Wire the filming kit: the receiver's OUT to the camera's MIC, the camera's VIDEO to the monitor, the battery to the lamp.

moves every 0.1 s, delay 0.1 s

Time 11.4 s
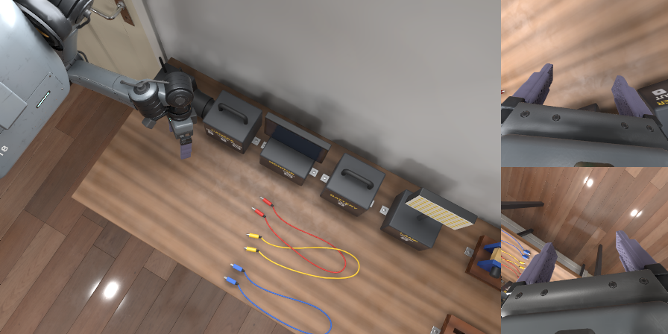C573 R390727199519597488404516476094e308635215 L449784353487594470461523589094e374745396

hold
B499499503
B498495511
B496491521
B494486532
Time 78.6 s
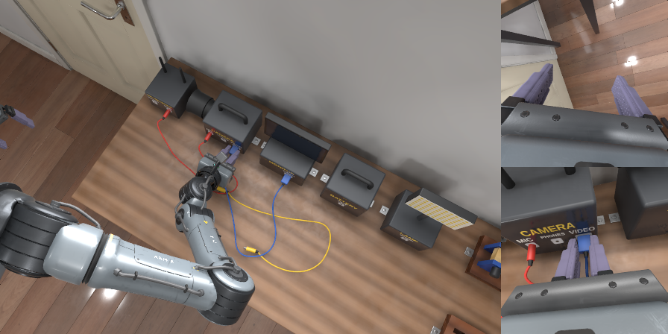C573 R487794350542556572586500450020e488706249 L329784361532594492418523447094e299745280

hold
hold
hold
R499500498500500500515
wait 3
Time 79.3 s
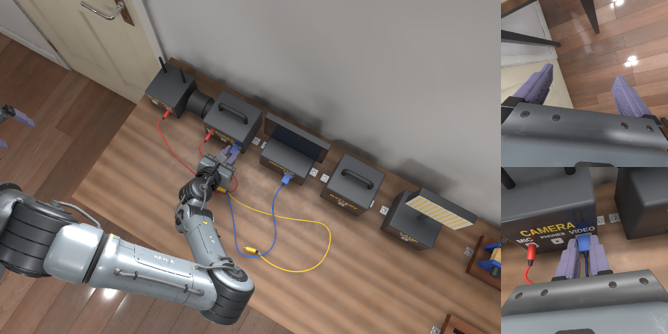C573 R487794350542555572586500449025e487706249 L329784361532594492418523447094e299745280

hold
hold
hold
hold
R495492491
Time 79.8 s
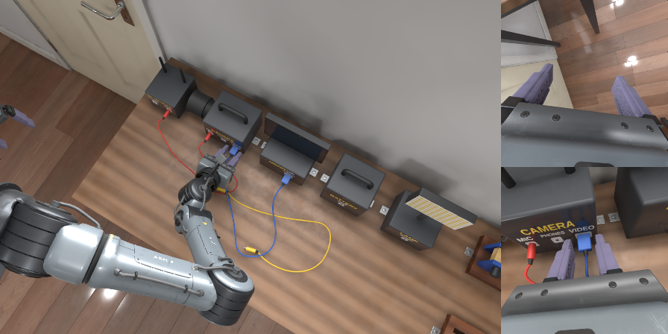C573 R487794350542555572586500449035e487706249 L329784361532594492418523447094e299745280

R491483482
R492481476500497500500
R496483474500493500500
R503488473499489500500
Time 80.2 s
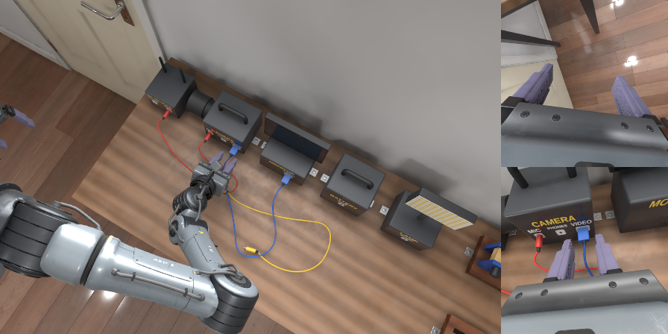C573 R484786340538556574589500454035e491696244 L329784361532594492418523447094e299745280

R508494473499485500500
R511497474499483501500
R510499474499482501500
R509499475499483500500
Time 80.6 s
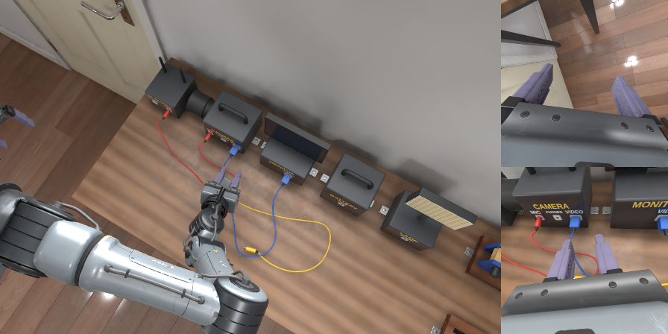C573 R488784328519557580597500477035e494679242 L329784361532594492418523447094e299745280

R509499475498483500500
R509499476498483500500
R508500476499483500500
R507501476499482501500
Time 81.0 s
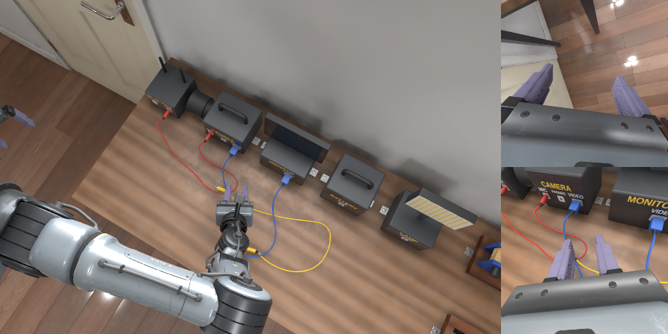C573 R491784317498559581600499503035e495670242 L329784361532594492418523447094e299745280

R508500477499483500500
R508500477499483500500
R508500476498483500500
R508501475498483500500
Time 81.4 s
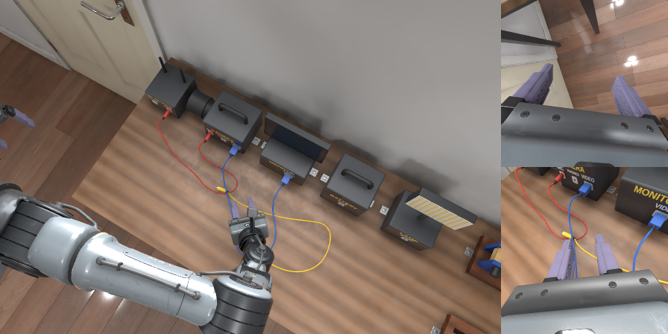C573 R495784306477561576596500529035e495667242 L329784361532594492418523447094e299745280

R509502475499483500500
R509503474499483499500
R509504473499483499500
R510506471499483499500
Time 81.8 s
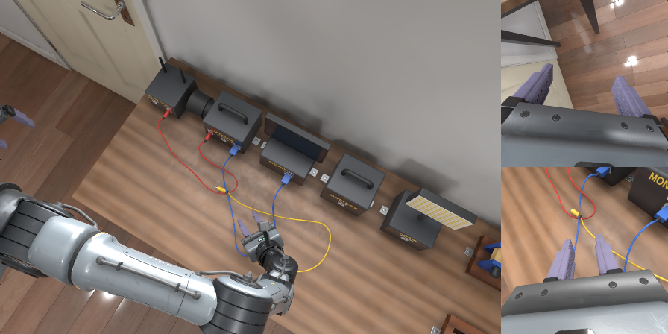C573 R499785295459562566585500553035e495668242 L329784361532594492418523447094e299745280

R512508469499483499500
R514512465499483499500
R515517463498484499500
R513517467499487500500
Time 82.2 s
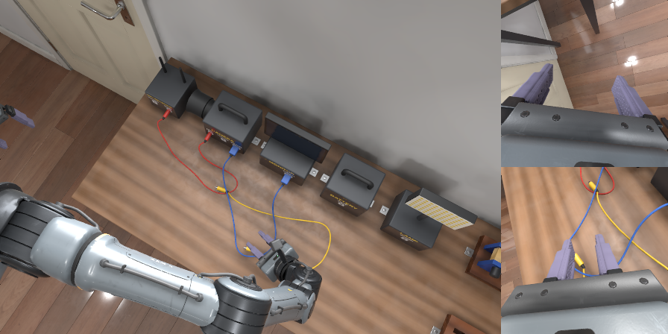C573 R505791279444564553568500573035e494676241 L329784361532594492418523447094e299745280

R511514475499490500500
R505509486
R501502496500498499500
R500500499
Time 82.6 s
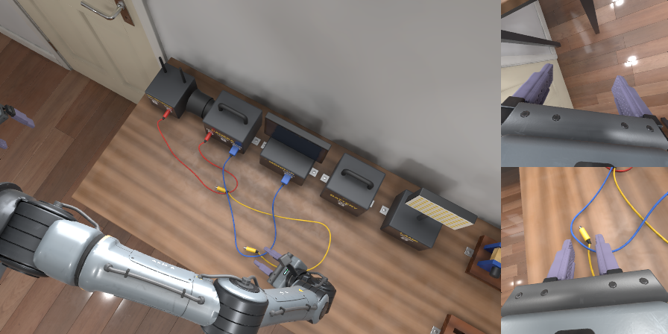C573 R507795272440564547561500579035e493682242 L329784361532594492418523447094e299745280

hold
hold
hold
hold
R499500499 B502500499
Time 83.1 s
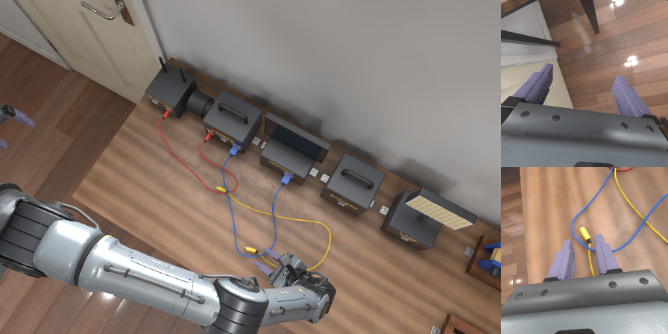C573 R507794272440565547561500579035e494682242 L329784361532594492418523447094e299745280

R498500499 B504500498
R498500499 B505499497
R497500498500499500500 B506499496
R497500497 B508499495
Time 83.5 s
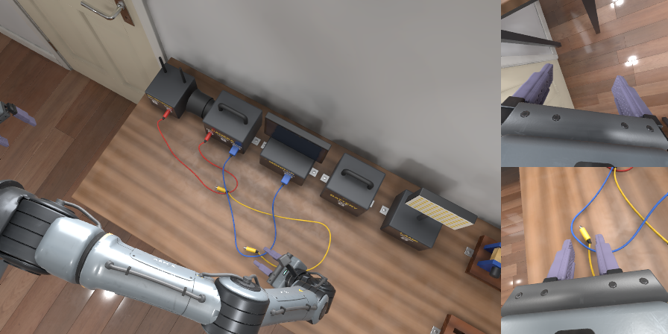C573 R507794272440565547561500579035e494681242 L331784363532594492418523448094e300745282

R497500498500499500500 B509499495
R496500497 B510499495
R495500496500499500500 B511499494
R494500496500498500500 B513499493
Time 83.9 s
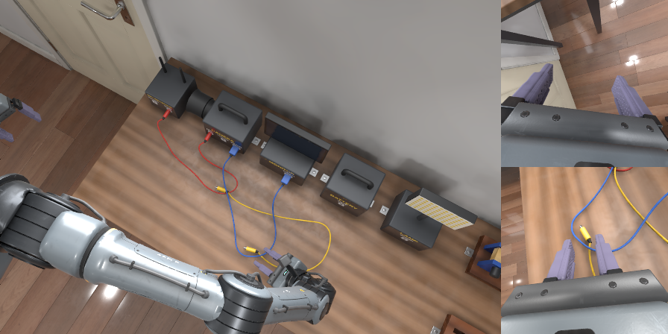C573 R507794272440565547562500579035e496680243 L334784367532594491417523449094e302745287

R494500497500498500500 B514499492
R495500497500498500500 B514498492
R494500495 B514498492
R494500495500498500500 B515498491
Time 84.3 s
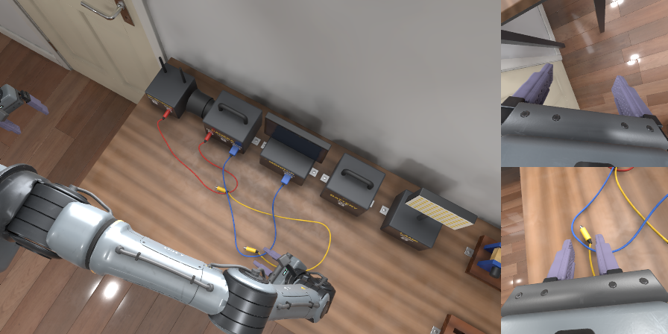C573 R507795272440565547561500579035e498679245 L339784373531594490416523451094e305745294

R494500495 B516498491
R494500495500498500500 B516498491
R493500494500498500500 B516498491
R492500495500498500500 B516498491
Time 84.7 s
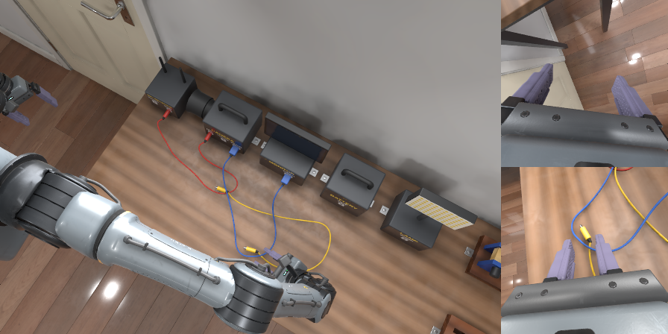C573 R507795272440565547561500579035e500678247 L345784380531594490414523454094e309745302

R493500495500498500500 B516499491
R494500495500498500500 B516499491
R493500495 B516498491
R494499496500498500500 B515498491
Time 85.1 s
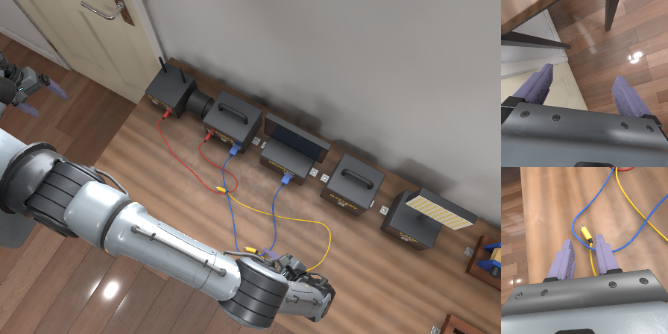C573 R507795272440565547561499579035e502677250 L351784386531595489413523456094e313745309

R495499495 B515498491
R494500495500498501500 B514498492
R494500496 B513499493
R495500497500499500500 B512499493
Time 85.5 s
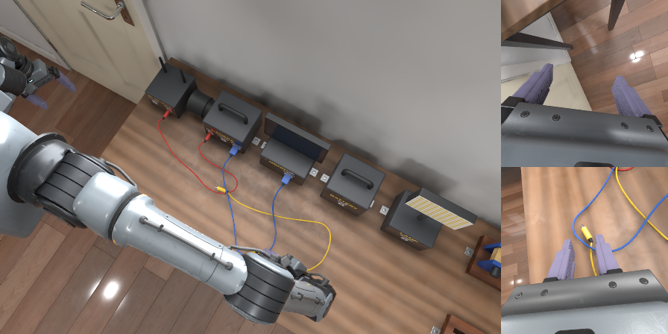C573 R507794272439564547561500579035e504676251 L357784392530594488412523458094e317745316

R495500496500499500500 B511499493
R496500497500499500500 B510499494
R496500497500499500500 B509499495
R497500498500499500500 B508499496
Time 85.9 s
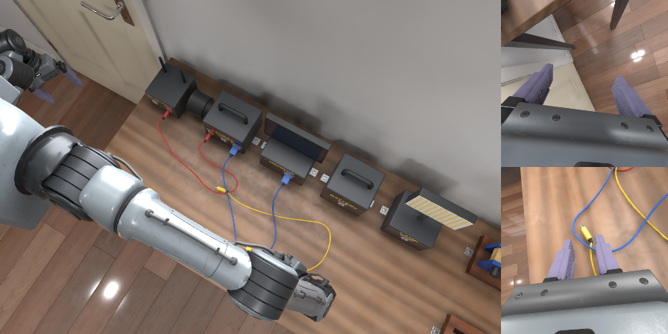C573 R507794272440564547562500579035e506676253 L361784396530594487411523460094e319745321

R498500498 B506499497
R498500498500499500500 B505499497
B503500498
B502500499
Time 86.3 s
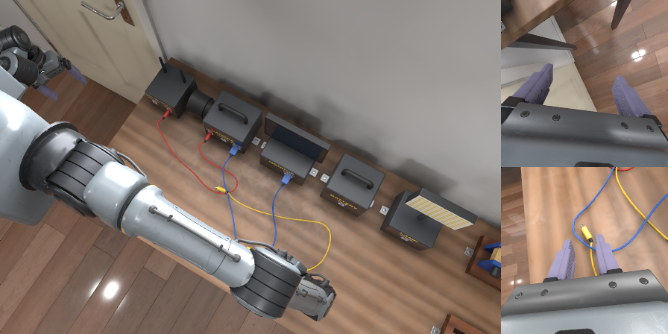C573 R507794272440564547561500579035e507675253 L363784398530594487411523461094e321745323

hold
hold
hold
hold
hold
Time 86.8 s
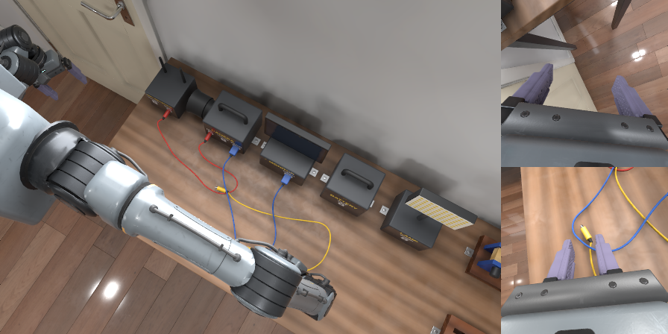C573 R507794272440564547561500579035e507675253 L363784398530594487411523461094e321745323

hold
L500501500
R500499500e501499500 L500503500e500503500
Re501499500 L500505500e500506500
Re501499501 L500507500e499508500
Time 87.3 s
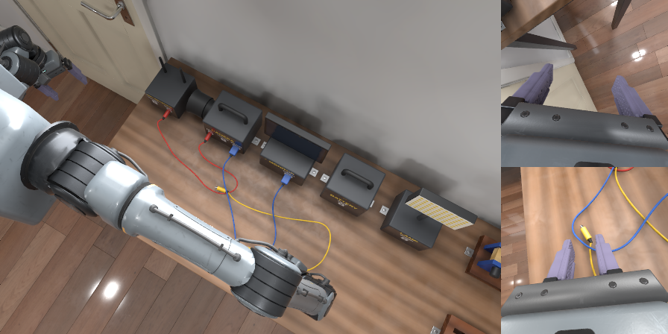C573 R507794272440564547561500579035e507675253 L363785398530594487411523461094e321746323

Re501499501 L500509500e499509500
Re501500501 L500511500e500511500
Re501500501 L500512500e500513500
Re501500501 L500513500e499514500
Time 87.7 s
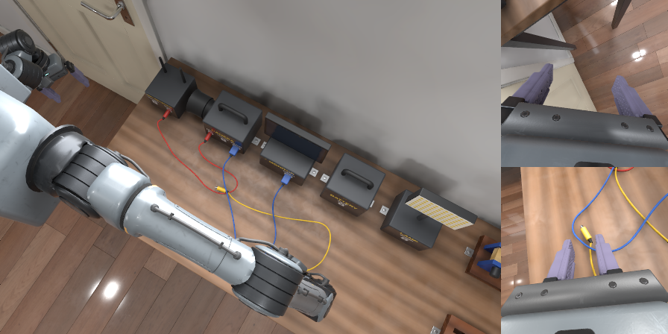C573 R507794272440564547561500579035e507675254 L363790398530594487411523461094e321751323

Re501500502 L500515500e499516500
Re500500502 L500517500e500517500
Re500500502 L500518500e500518500
Re499501502 L500518500e500519500
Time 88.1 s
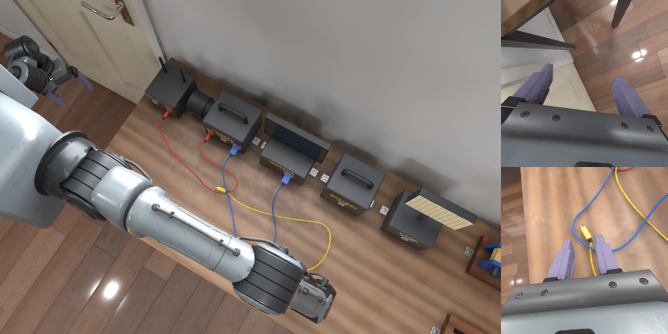C573 R507794272440565547561500579035e508675255 L363797398530594487411523461094e321759323

Re499501502 L500520500e500520500
R500499500e498501502 L500521500e500520500
Re498501502 L500521500e500520500
Re497502502 L500521500e501520500
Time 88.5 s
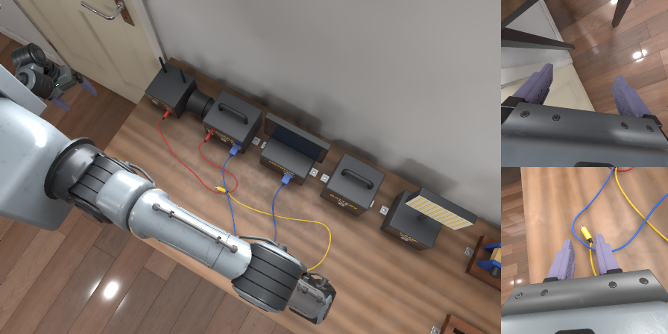C573 R507794272440565547561500579035e507676256 L363806398530594487411523461094e321767323

Re497502502 L500522500e501520499
Re497503502 L500523500e502520499
Re496503502 L500522500e501520499
Re495503502 L500522500e501520500
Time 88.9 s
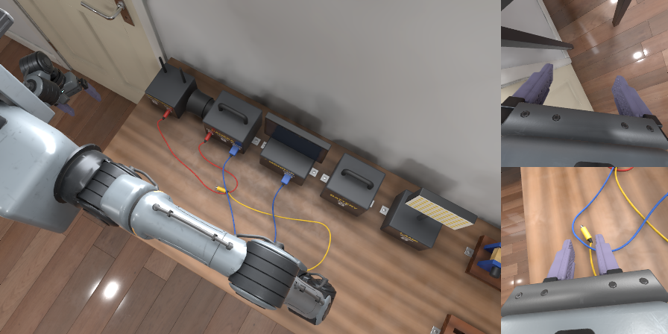C573 R507794272440564547561500579035e506677257 L363816398530594487411523461094e322776323

Re495503502 L500521500e500520500
Re495503502 L500520500e500520500
Re494504501 L500519500e500520500
R500500500e494504501 L500519500e499520500
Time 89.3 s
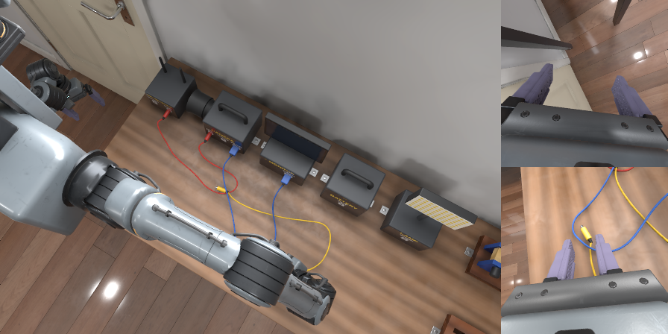C573 R507794272440564547561500579035e503678257 L363826398530594487411523461094e322785323

Re494504502 L500518500e499520500
Re493505502 L500517500e498520501
Re493505501 L500516500e497521501
Re493505501 L500514500e497519501
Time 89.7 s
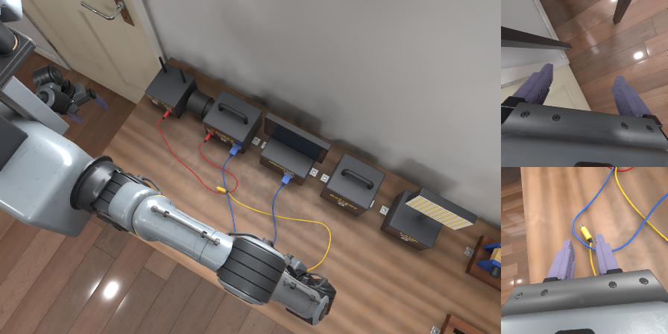C573 R507794272440564547561500579035e500680258 L363833398530594487411523461094e321794323

R500501500e494504501 L500513500e498515501
Re496504501 L500511500e500511500
Re497503501 L500509500e501509500
L500508500e500507500
